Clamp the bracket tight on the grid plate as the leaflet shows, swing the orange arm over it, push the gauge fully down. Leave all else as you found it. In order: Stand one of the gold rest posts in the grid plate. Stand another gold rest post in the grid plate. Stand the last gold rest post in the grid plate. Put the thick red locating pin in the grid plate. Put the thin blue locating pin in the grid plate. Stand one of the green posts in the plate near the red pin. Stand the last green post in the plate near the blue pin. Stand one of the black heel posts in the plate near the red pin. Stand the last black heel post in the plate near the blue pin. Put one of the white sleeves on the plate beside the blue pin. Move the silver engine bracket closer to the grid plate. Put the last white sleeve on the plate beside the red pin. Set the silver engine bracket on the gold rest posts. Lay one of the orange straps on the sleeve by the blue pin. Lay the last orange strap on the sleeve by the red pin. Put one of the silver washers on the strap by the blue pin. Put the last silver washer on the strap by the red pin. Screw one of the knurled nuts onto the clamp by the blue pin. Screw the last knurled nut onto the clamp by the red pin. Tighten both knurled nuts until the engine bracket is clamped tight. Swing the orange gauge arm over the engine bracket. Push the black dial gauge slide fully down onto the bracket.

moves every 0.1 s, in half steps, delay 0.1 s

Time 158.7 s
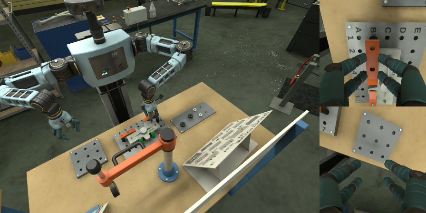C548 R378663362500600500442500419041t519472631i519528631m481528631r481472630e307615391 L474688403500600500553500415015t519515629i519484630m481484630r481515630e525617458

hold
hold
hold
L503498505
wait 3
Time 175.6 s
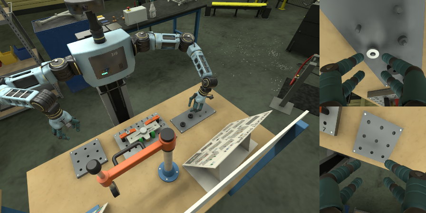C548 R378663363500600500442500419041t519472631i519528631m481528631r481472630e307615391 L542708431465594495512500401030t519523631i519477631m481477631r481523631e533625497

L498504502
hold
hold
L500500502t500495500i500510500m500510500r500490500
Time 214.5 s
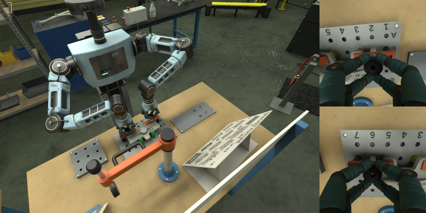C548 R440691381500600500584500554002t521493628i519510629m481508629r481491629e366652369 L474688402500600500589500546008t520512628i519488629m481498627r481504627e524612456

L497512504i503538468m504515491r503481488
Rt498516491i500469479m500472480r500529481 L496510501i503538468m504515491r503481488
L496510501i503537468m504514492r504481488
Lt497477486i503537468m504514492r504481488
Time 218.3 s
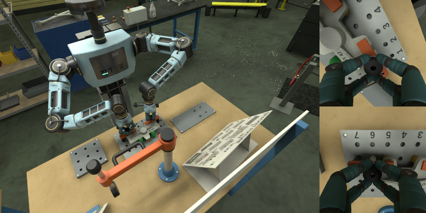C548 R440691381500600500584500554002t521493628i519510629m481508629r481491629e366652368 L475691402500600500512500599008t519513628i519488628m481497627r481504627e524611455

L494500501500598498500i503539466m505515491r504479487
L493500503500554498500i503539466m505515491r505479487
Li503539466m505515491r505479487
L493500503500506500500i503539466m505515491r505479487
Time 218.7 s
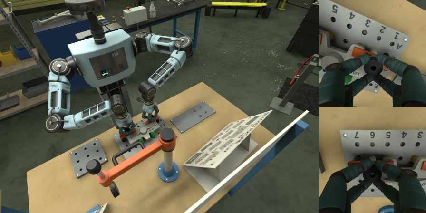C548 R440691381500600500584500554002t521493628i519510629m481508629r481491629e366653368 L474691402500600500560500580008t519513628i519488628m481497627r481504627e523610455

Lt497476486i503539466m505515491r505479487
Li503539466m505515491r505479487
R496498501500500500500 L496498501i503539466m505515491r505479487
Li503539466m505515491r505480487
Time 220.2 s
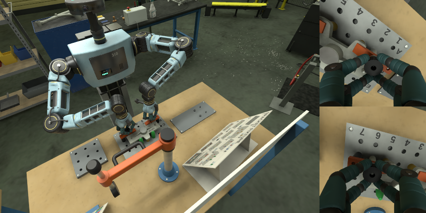C548 R441691381500600500569500572004t521491628i519511629m481508629r481490629e366651368 L474691402500600500541500591011t520514628i519487628m481496627r481506627e523611455

R494496501500358500500t498485503i500514502m500518503r500485503 L493500503498356500500t499509502i500490502m500477504r500522504e498500498
R494498501500358500500t498494501i500508501m500510501r500492501 L492498503498356500500t499511503i500488503m500476505r500524505
R496498501500360500500t498500500i500502500m500503500r500498500 L493498503498356500500i500493503m500483504r500521504
R498498502500360500500t499502500i500499500m500499500 L498500502500358500500t500501501i500498501m500495501r500508501
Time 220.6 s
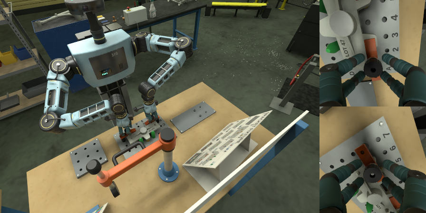C548 R440690381500600500485500599036t519474631i519525631m481526631r481475631e366646365 L474691402500600500452501588032t519525630i519477630m481475630r481525630e523611455

R500500502500360500500m500498500 L502500502500358502500m500501500r500499500e502500502
R502500502500360500500r500501500 L502500502500358502500i500501500m500503500r500495500
R500498502500360500500 L500498502500356500500m500503500r500495500
R498498502500358500500 L498498502500356500500t500499500
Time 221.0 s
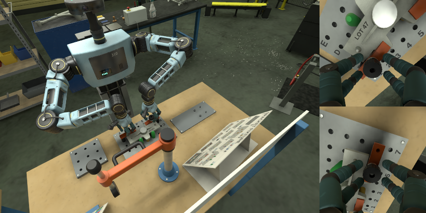C548 R440690381500600500423500564033t518476631i519524631m481525631r481475631e366642364 L474691402500600500406500533033t519525631i519476631m481473631r481528631e523611455

R498498500500358500500 L498498502500358500500r500498500e498500498
R498500502500360500500 L500500502498358500500
R500498502500360500500 L500500502498358500500m500501500
R498498502500360500500 L500500502500358500500r500499500
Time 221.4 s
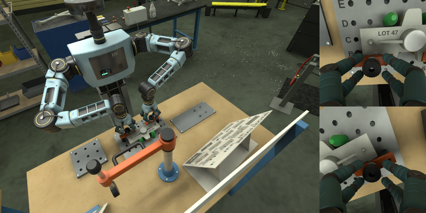C548 R440691381499600500403499477033t518476631i519524631m481524631r481476631e366639362 L474691402500600500418500443031t519524631i519476631m481475631r481525631e523611455

R500498502500360498500 L498498502500358500500m500501500e497500495
R498500502500360498500 L498498502500358500500
R498498502500360500500 L498498502500356500500
R498498502500360500500 L498500502500356500500
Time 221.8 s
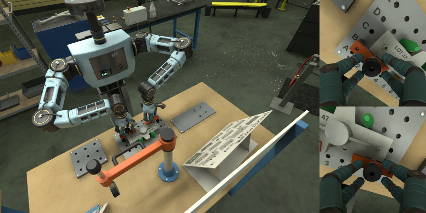C548 R440690381500600500442500419033t518476631i519524631m481524631r481476631e366636361 L474691402500600499476500403031t519524631i519476631m481475631r481525631e523612455

R500498502500360500500 L500500502500358500500
R500500502500358500500 L500500502500358500500e502500500
R500498502500358500500 L500498502500358502500
R500500502500360500500 L500498502500358502500
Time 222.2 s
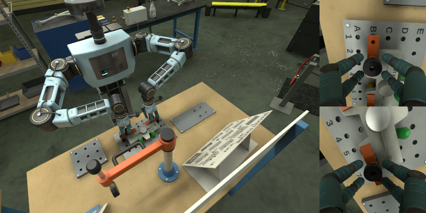C548 R440690381500600500520500402033t518476631i519524631m481524631r481476631e366633361 L474691402500600500556500417031t519524631i519476631m481476631r481525631e523612455

R500500502500360500500 L500500502500358500500e500500500
R500498502500360500500 L500500502500356500500
R498498502500360500500 L498500502500356500500
R498498500500370500500 L498498502500368500500
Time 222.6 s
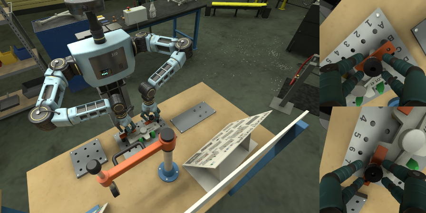C548 R440691381500600500585500448033t518476631i519524631m481524631r481476631e366631360 L474691402500600500599500486031t519524631i519476631m481476631r481524631e524612455

R498500502500410502500 L497496504500408500500
R500500502500452502500 L497494506
hold
R500498502500496500500
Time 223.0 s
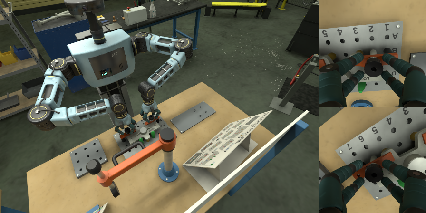C548 R440690381500600500600500505033t518476631i519524631m481524631r481476631e367629360 L474691402500600500589500545031t519524631i519476631m481476631r481524631e524613455

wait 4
L500500502
hold
hold
Rt500508500i500493500m500493500r500507500 L500500502t500493500i500507500m500507500r500493500
R500500502500508500500t500513500i500488500m500488500r500512500 L500500502500508500500t500488500i500511500m500512500r500488500
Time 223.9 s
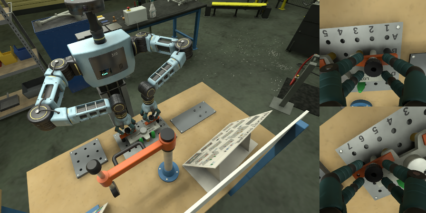C548 R440690381500600500600500506032t518476631i519524631m481524631r481476631e367629360 L474690403500600500589500546031t519524631i519476631m481476631r481524631e524613456

R500500502500546500500t500513500m500488500 L500500502500546500500t500488500i500511500m500512500r500488500
R500498502500590500500t500504499i500495499m500495499r500505499 L500500502500590500500t500497499i500505499m500505499r500495499e498496498
R498498502500622500500t500511494i500483492m500482492r500517492 L500498502500624500500t500490495i500517492m500518492r500482492
R498498502500636500500t500518489i500473484m500471483r500527484 L498498502500638500500t500481489i500530481m500531481r500468480
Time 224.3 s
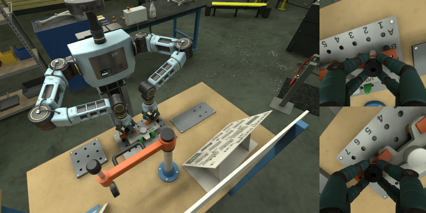C548 R440690381500600500597500475012t518487631i519514631m481516631r481486631e367630360 L474691403500600500599500516011t519514631i519486631m481485631r481516631e524613456

R496498501500640500500t500521488i500469480m500468480r500531480 L498498502500642500500t500475485i500536474m500537473r500461472
R498496502498640500500t500522487i500465475m500466476r500533477 L498496502498642500500i500533476m500535474e500494500
R496496501498640500500t499522487i500464474m500466476r500533476 L498494502498642498500t498478487i500535475m500534475r500464474
R496496501498640500500t498522487i500463473r500533476 L498494502498642498500i500535474m500534474
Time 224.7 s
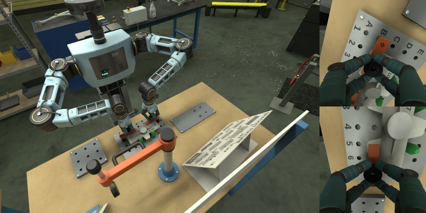C548 R440691381499600500558501418004t520491628i519511629m481509628r481491628e367632360 L474691402500600500585500447001t521508627i519491628m481492628r481510628e524613456

R496496501500640498500i500464474r500534475 L500494502500644498500
R496496501500640500500t498522487m500467475 L498494502500644500500
R498496502500640500500 L498494502500644500500
R498496502498640500500 L498494502498642500500e496494497
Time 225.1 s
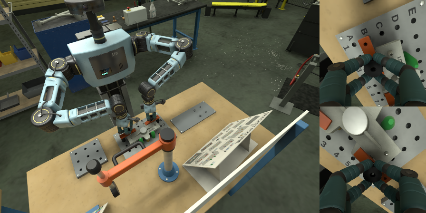C548 R440691381500600500470500405002t521492628i519510629m481508628r481491628e366635361 L474691403500600500508500400000t521507627i519491628m481493628r481510628e524612455

R498494502498642500500 L498494502498642500500
R498494502498642500500t498520488i500466475m500468476r500533476 L498494500498642500500
R498494502500640500500 L496494499500644500500i500535475m500533475
R498496502500640500500i500466476m500469477r500532477 L496494501500644498500
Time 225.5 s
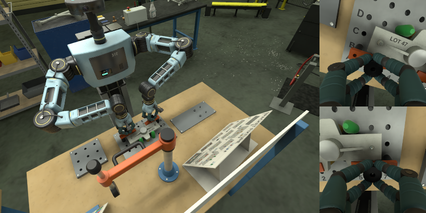C548 R440691381500600500409500458002t521493628i519510629m481508628r481491628e366638362 L474691403500600500431500427000t521507627i519491628m481493628r481510628e524612456

R496494501500640500500 L496494501500642498500e498494498
R496494501498640500500e501512504 L496494501500642500500
R496494499498640500500t497519489i500467477m500470479r500532478 L496494501500642500500t498480488i500534476m500532476r500466476
R496494499500642500500 L496494501500644500500
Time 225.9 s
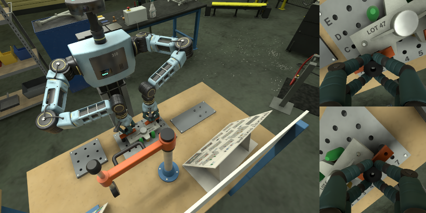C548 R440691381500600500407500537002t521493628i519510629m481508628r481491628e366641363 L474691403500600500400500502000t521507627i519490628m481492628r481510629e523611455

R496494499500642500500 L496494501500644500500
R496494499500642500500 L496494501500644500500t497481489i500533477m500531477r500467477
R496494501500640500500 L493494503500642500500e500494500
R494494501500640500500i500467478r500531479 L493494503500642498500t497482489m500530478
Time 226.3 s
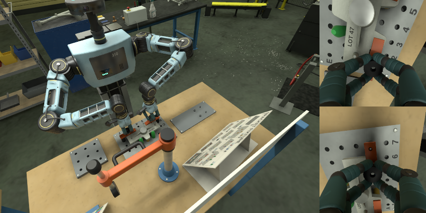C548 R440691381500600500464500593002t521493628i519510629m481508629r481491628e366644364 L474691402500600499435500576000t521507628i519490629m481493628r481510629e524611455

R494494501500640500500 L495494503500642498500i500532478m500530479r500468478
R494494501500640500500 L495494503500644498500
R494494501500640500500t498518489i500468478m500470479r500530479 L495494503500644500500
R494494501500634502500t498518490 L495494503500636498500
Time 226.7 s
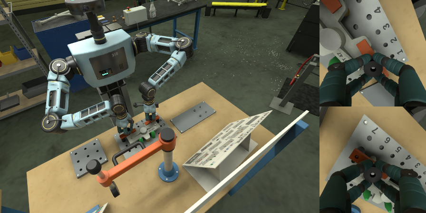C548 R440691381500600500544499590002t521493628i519511629m481509629r481491628e366648366 L474691402500600499512501599001t521507628i519490629m481492629r481510629e523611455

R495494503500596502500m500471480r500529480 L495494503500596498500
Ri500468479 L495494503500552498500t497483490i500531479m500529479r500469479
hold
hold
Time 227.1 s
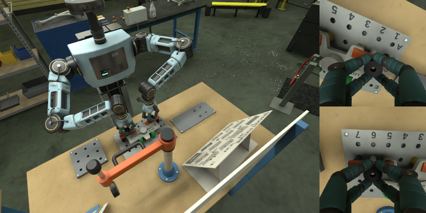C548 R440691381500600500583500556002t521493628i519511629m481508629r481491628e366652368 L474691402500600499560500580001t521507628i519490628m481492629r481510629e524611455

hold
Rt498517490i500469480m500472481r500528481
R495494503500476500500t499514492i500472483m500475484r500525484 L497494504500474500500t499486492i500528483m500525483r500472483e500492500
R495494503500432500500t499502498i500487493m500490494r500510494 L497494506500430500500t499497498i500513494m500510494r500487494
R495494503500390500500t499488502i500506500m500508501r500492501 L497494506500390500500t499511502i500493501m500491501r500507501
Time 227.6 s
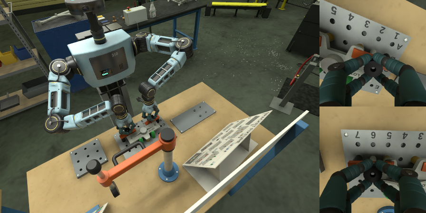C548 R440691381500600500582500558002t521493628i519511629m481508629r481491628e366652368 L474691402500600499559500581001t521507628i519490628m481492629r481510629e523611455

R493494503500366500500t499483503i500513501m500515502r500485502 L497494506500366500500t499516503i500486502m500484502r500514502
R493496503500358500500t498482504i500514502m500517503r500484503 L495494503500358500500t499517503i500484502m500483502r500516502e500496500
R493498503500358500500t498488502i500512501m500516502r500487502 L495498503500356500500t498511502i500486502m500485502r500514502
R498500500500358500500t498497501i500505501m500507501r500495501 L498500500500358500500t498504501i500494501m500494501r500506501
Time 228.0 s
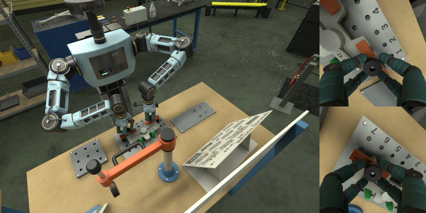C548 R440690381500600500527500596026t520478631i519521630m481519630r481480630e366648366 L474690403500600500493500600025t520521630i519480630m481480630r481520630e523611455

R500500500500360500500i500501500m500501500 L502500500500358500500t499500500i500499500m500499500r500501500
R502500500500360500500i500498500m500498500r500501500 L502500500498358500500i500502500m500502500r500498500
R500498502500360500500 L500498502498358500500t500499500e500500500
R497498504500360500500t500501499m500498500 L497498504498358500500t500499500
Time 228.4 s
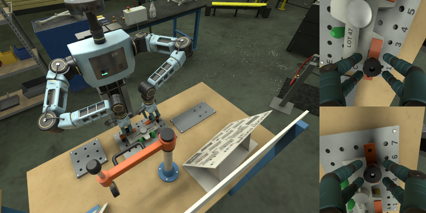C548 R440691381500600500448500585035t518475632i519525631m481526631r481475631e366644364 L474691402500600500422500562034t519525631i519474631m481474631r481526631e523611455

R498498502500360500500 L497498504500358502500
R498498502500360500500 L500498502500356502500
R500498502500360500500 L500498502500356500500e498500498
R500498502500360498500 L500500502500358500500
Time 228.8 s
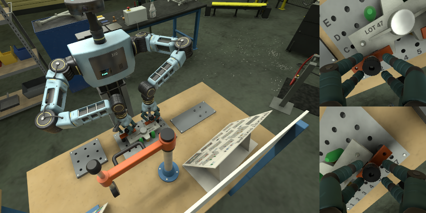C548 R440691381499600500402499519032t518476631i519524631m481524631r481476631e366640363 L474691403500600500401500484032t519524631i519476631m481476631r481524631e524611456

R498498502500360500500 L498500502500358500500
R498498502500360500500 L498498502500358500500
R498498502500360500500 L498498502500358500500e497498495
R500498502500360500500 L500498502500358500500
